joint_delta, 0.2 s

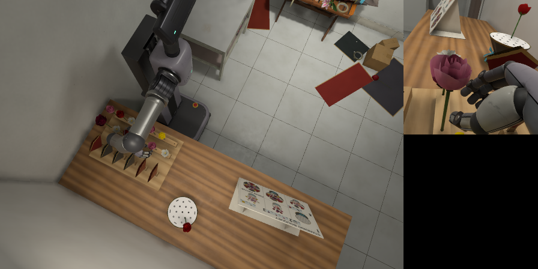R joints 147 73 -95 108 -96 95 41, 73 -415 120, 40 47 -78, 86 -49 14, 22, tips 12 22 105, 18 57 106, 3 56 105, -11 57 103. Torso joints 829. Base. Camera 429 -490 1427, -10 21 -97, 90 44 1

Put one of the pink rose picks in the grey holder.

R511520534512510453472501t500500500i500500499 B500500500
